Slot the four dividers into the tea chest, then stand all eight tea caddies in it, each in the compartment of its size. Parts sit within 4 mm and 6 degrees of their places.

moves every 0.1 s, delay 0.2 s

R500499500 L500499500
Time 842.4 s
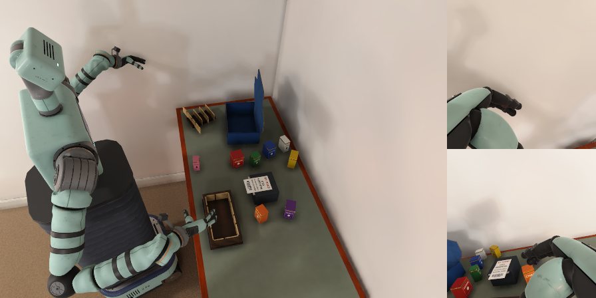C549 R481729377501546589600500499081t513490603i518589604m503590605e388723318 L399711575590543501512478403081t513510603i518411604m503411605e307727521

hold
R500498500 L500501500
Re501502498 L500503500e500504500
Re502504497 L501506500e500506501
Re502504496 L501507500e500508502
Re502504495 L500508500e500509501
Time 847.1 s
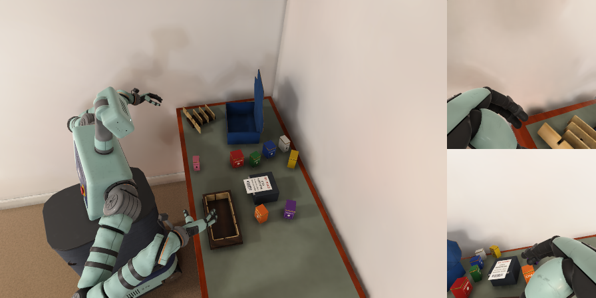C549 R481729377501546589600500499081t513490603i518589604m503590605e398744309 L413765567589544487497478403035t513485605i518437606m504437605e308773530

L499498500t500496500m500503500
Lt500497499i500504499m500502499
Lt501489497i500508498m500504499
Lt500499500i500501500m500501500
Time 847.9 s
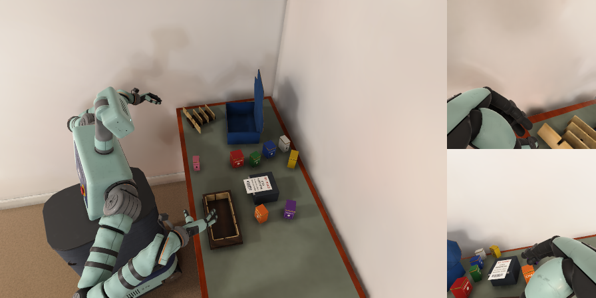C549 R481729377501546589600500499081t513490603i518589604m503590605e398744309 L413765567589544487497478403010t513472604i518450605m504448605e308772530

B476472451
B472467442
B471466440
B473468443
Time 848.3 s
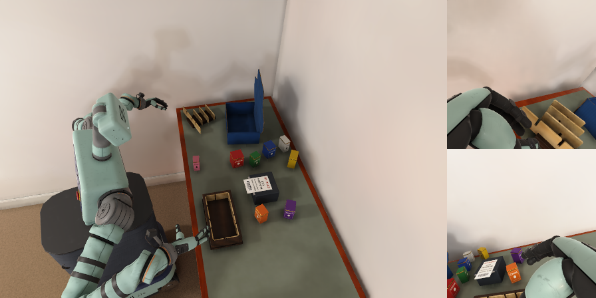C549 R474729357510546588599500489081t513490603i518589604m503590605e384745297 L424766553587544478487477403014t512474604i518448605m504447605e316772525

B477474453
B485483468
B493492486
hold
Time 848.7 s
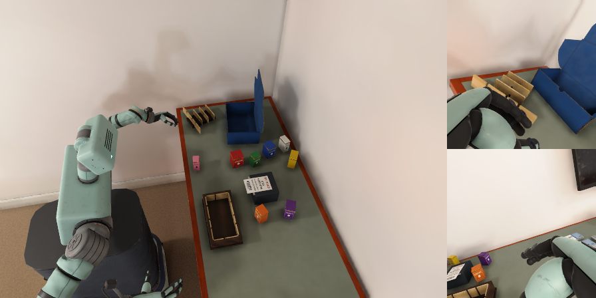C549 R456729319524546586596500473081t513490603i518589604m503590605e358744277 L440765521583544464471478407014t512474604i518447605m504447605e330773514

hold
hold
hold
hold
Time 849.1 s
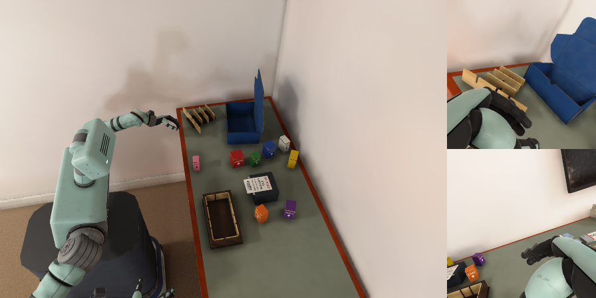C549 R453729316526546585595500470081t513490603i518589604m503590605e354744275 L442766518582544462469477408014t512474604i518447605m504447605e332773512

L498498499
hold
hold
hold
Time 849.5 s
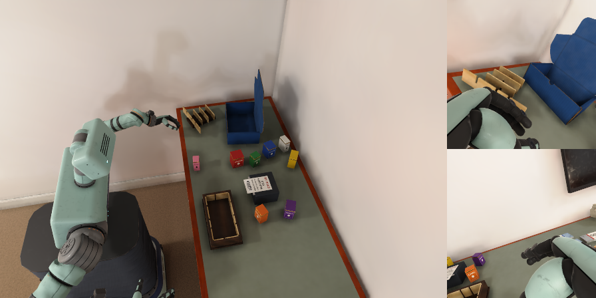C549 R453729316527546585595500470081t513490603i518589604m503590605e354744275 L442765518582544462469478408014t512474604i518447605m504447605e331772512

L498498504501502501500
L497497510503504503500
L496496518505507506500
L496495524506509509500
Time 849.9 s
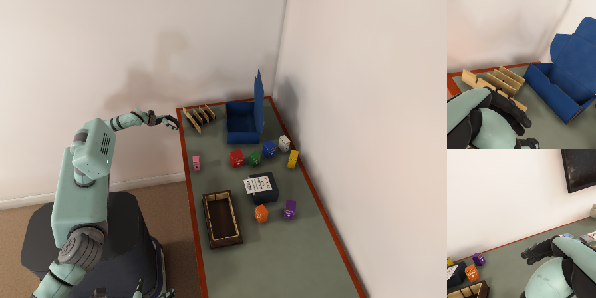C549 R453729316526546585595500470081t513490603i518589604m503590605e354744275 L442765519581544461468478408014t512474604i518447605m504447605e331772513

L495494528507511510500
L495493529508512509500
L495493529509512509500
L495494529510512509500
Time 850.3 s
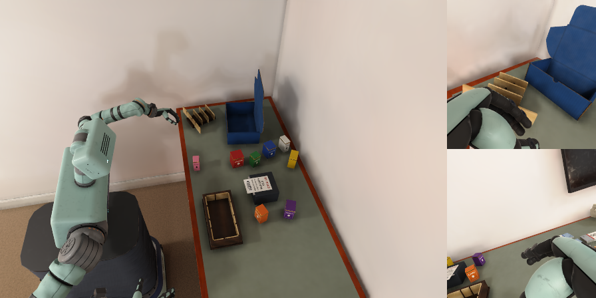C549 R453729316526546585595500470081t513490603i518589604m503590605e354744275 L440764529569557455458481411014t512474604i518447605m504447605e330760519

L495495529510511508500e512486510
L496495529510511508500e513491509
L498497529511512508500e516489510
L500499529511512507500
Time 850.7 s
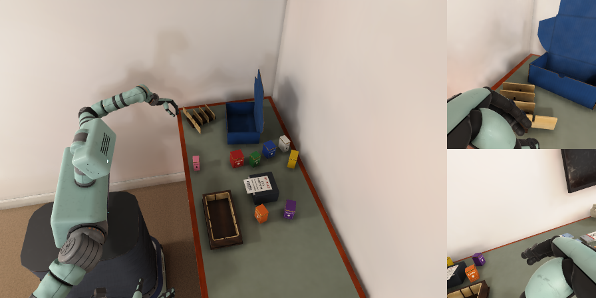C549 R453729316526546585595500470081t513490603i518589604m503590605e354744275 L438762542551572453444487418014t512474604i518447605m504447605e333751524

L504504527512511506500
L509509523512511506500
L515514516512512506500
L518518510512512506500
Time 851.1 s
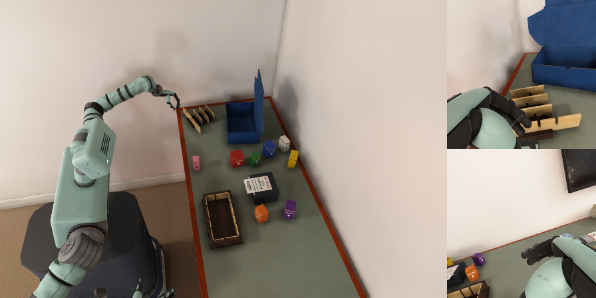C549 R453729316526546585595500470081t513490603i518589604m503590605e354744275 L437764555534584458431492428014t512474604i518447605m504447605e341746528

L519518505512511505500
L517516503512510504500
L513512502509507502500
L508507500505504501500
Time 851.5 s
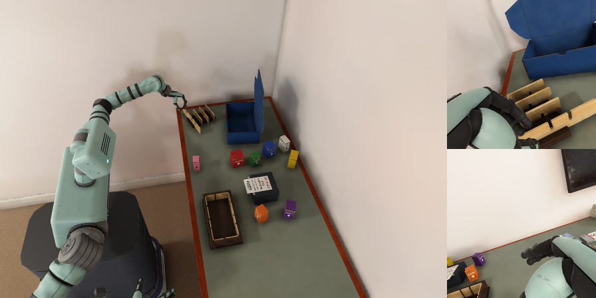C549 R453729316526546585595500470081t513490603i518589604m503590605e354744275 L445772561519593469419497441014t512474604i518447605m504447605e351745532

L503502499503502500500
L500500499501501500500
hold
L499498500
